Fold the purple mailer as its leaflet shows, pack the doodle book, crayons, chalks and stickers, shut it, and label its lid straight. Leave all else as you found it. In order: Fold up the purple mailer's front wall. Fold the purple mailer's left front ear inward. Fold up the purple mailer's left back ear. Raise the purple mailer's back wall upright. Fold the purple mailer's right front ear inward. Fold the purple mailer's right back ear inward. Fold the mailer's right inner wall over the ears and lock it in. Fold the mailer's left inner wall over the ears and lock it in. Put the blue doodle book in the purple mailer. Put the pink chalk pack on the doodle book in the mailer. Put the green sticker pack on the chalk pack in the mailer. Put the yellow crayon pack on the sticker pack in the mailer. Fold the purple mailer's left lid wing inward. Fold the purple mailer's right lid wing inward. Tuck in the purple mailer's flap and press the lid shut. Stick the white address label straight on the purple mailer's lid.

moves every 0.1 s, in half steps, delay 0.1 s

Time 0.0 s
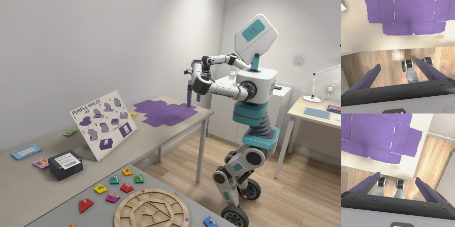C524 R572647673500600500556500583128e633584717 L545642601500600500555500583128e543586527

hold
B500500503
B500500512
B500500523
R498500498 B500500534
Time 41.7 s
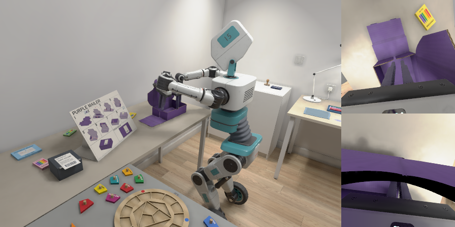C524 R524684682500600501567500575008e595610708 L489667642485598513443481580000e495594558

L528468521507556522500
L537480527507556524500
L543490528509556525500e503490495
L545494529509556523500e502492492
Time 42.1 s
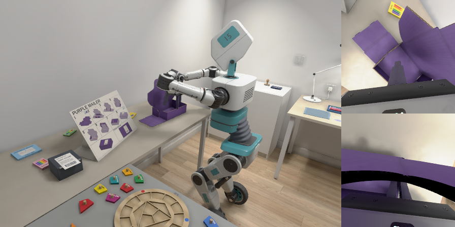C524 R524684682500600500567500575008e595610708 L496662646477594526480470593000e495592556

L545494527507556522500
L547496527507558522500
L547498529509558523500
L547498527509556523500
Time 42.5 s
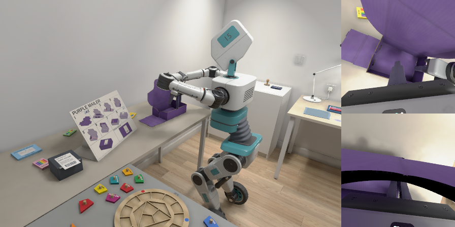C524 R524684682500600501567499575008e594610708 L507661653476586544534465587000e495592555

L549496528507556522500
L549496528507556522500e500500500
L550498526509556523500e500500498
L550498526509558523500
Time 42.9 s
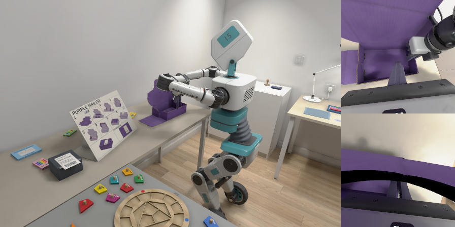C524 R524684682500600501567499575008e594610708 L517660659482580557569469565000e495593555

L548502525507558524500
L545506527507556524500
L543510528509556523500
L537512525509556523500
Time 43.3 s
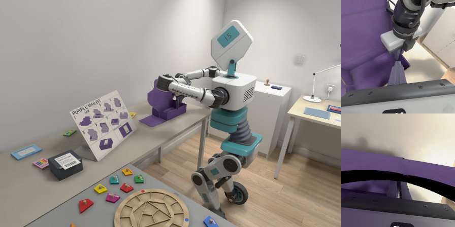C524 R524684682500600501567499575008e594610708 L528661665496574567595482527000e495594555

L532516522507556522500e502498511
L528516521507556522500
R500498500498500500510 L522514519506542518500
L517514516504520509500
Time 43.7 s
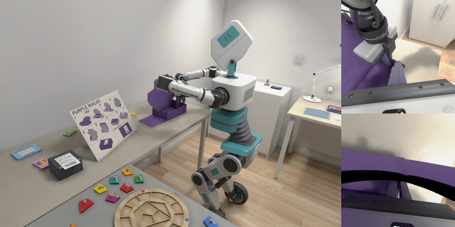C524 R524684682500600500567499575008e594610708 L535664669512571569599498485000e495594558

L512518511
R500502500500500502491 L505522505
L500524500
L498524498
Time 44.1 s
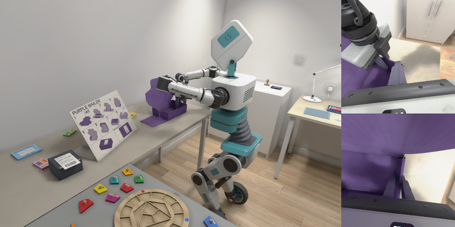C524 R524684682500600500567500575018e595610708 L537669671514570570598500480000e494598561

L497522497
L497530497
L497534497
hold
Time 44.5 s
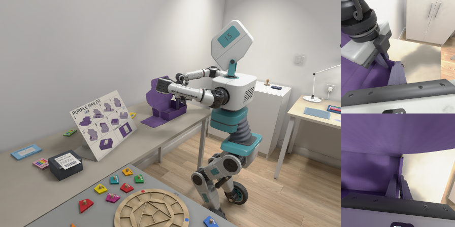C524 R525684683500600500566500575011e595610708 L537669671515568572598500479000e493600560

R499498496500500498496 L497524497
R499498496500500498509 L498512498
R497498495498502500521 L498504500
L500504500
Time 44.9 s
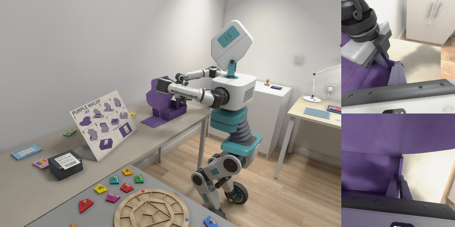C524 R525685683500600500566500575010e595610708 L537669671515569571598500480000e494599560

hold
hold
hold
R502502502
hold
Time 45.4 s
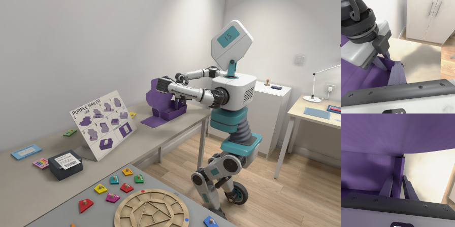C524 R524684682500600499567500575032e595610708 L537669671514570570598500480000e494598561

hold
hold
hold
R500500502500496500484 L498494500498496500500
R499500504500492500468 L496484499498492500500
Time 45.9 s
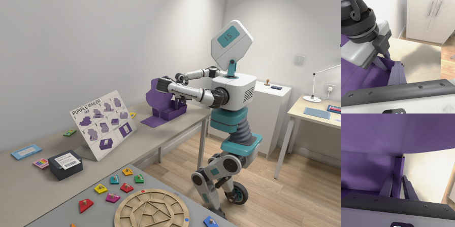C524 R524684682500600499566501575032e595610708 L536668671513570570598500481000e494598561

R501500504 L495480511
R503500503 L493486521
L496494516
L499498506
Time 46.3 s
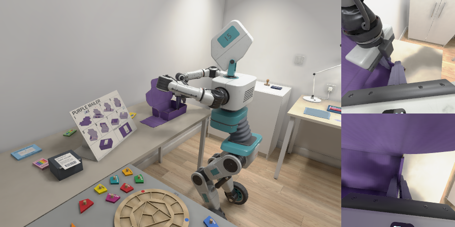C524 R525684683500600499564500577008e595610708 L535666674512571570599500483000e495596563

R500500500
hold
hold
R500500500500500500500
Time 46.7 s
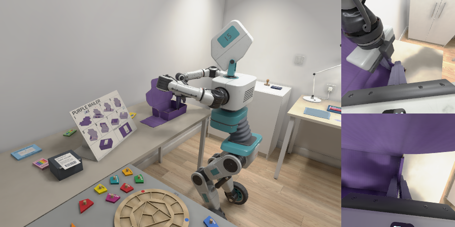C524 R525684683500600500564500577008e595610708 L535665674512571570599500483000e495596563

hold
L500500498
hold
hold
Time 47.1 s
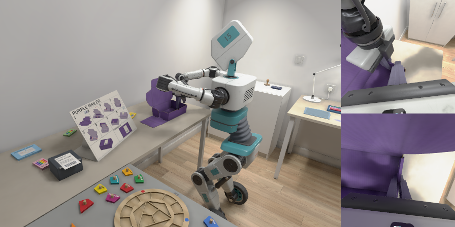C524 R525684683500600500564500577008e595610708 L536665674512571570599500483000e495596563

hold
R498500500500500500510 L502508502e501500506
L502516502e500502508
L500518502e499508506
L498516500
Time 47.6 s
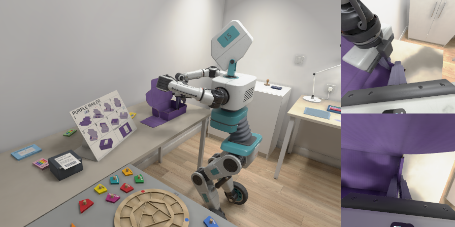C524 R524684683500600500564500577016e595610708 L536667675512570570599500483000e495597564

L497524497
R502502502500500500492 L497530497
L495538497
L495542495494500501500
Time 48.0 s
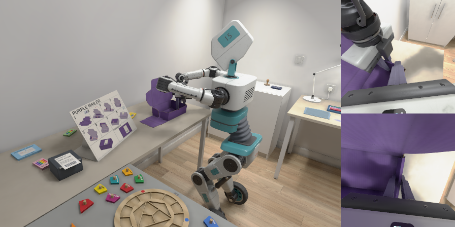C524 R525684683500600500564500577018e595610708 L536667675512569572599501483000e494599563

L495544495
L495540497
L497530497
R498502502500500500521 L498518500
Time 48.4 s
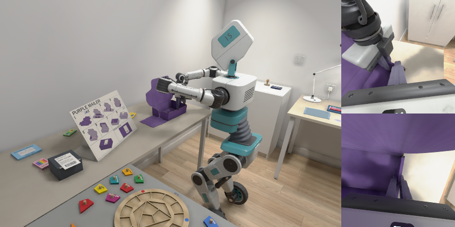C524 R525684683500600500564500577011e595610708 L536668674513568572598501482000e494599563

L498516500
L498514500
hold
hold
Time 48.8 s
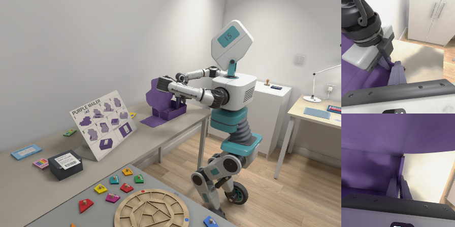C524 R525684683500600500564500577019e595610708 L536668675512570571598500482000e494598563

hold
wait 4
R502502502
hold
hold
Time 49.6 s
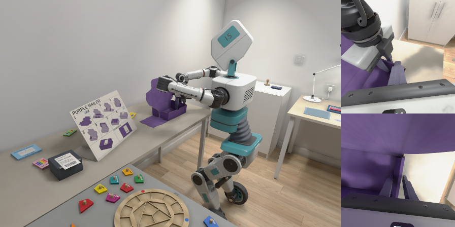C524 R525684683500600500564500577032e595610708 L536668675512570571598500482000e494598564

hold
L494504492
L489492485
L484484478
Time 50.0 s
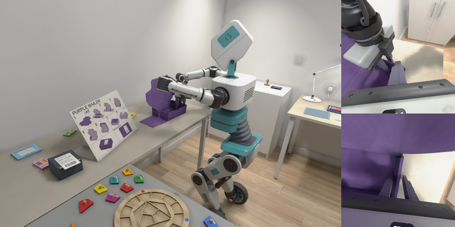C524 R525684683500600500564500577032e595610708 L535667673512571570599500483000e494597562

L479478475498496500500
L472484471496478491500
L466488468492458482500
L464492467490446479500
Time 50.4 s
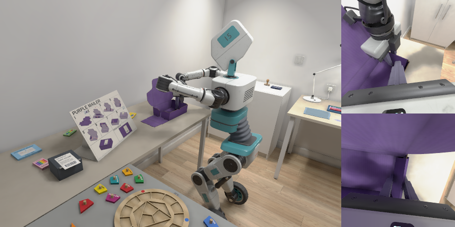C524 R525684683500600500564500577032e595610708 L529663667506572569600493500000e494595554

L464494469490442479500e502490490
L464496469491442477500e505488497
L462496471489442477500e504488501
L462498471489442477500e503486503
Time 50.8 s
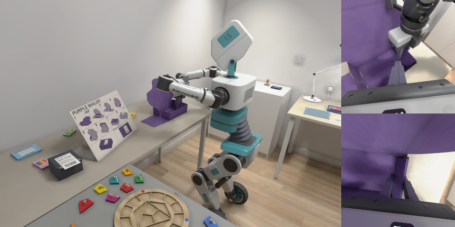C524 R525684683500600500564500577032e595610708 L522662660490577563590480538000e495594552

L462498471489442477500
L461498473491442477500
L461500475491442477540
L459502474489442477540
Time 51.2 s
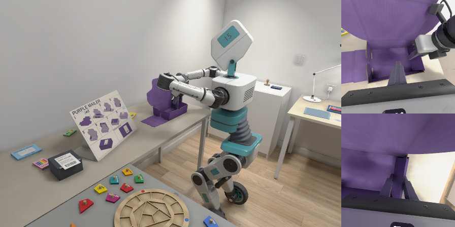C524 R525684683500600500564500577032e595610708 L513661654479584550559470575000e496591553

L459500474489442477540
L461500475491442477540
L461500475491442477540e504490511
L459502472489442477540e504490511
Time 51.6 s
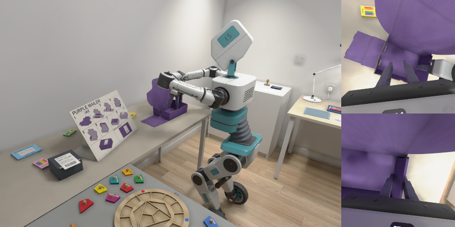C524 R525684683500600500564500577032e595610708 L504662648477592532514470594049e496590555

L459502472488442479527
L463504475490444479500
L464508477491444477500
L468512478489442477500
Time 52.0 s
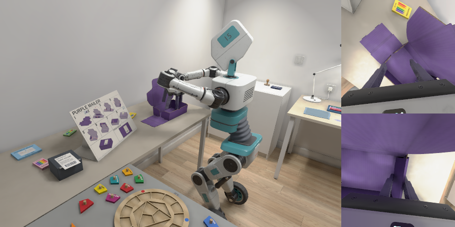C524 R525684683500600500564500577032e595610708 L494662642484598514461481590084e496590558

L474516480488442479500
L479518483490446479500
L483520486492452482500
L486520489496472491500
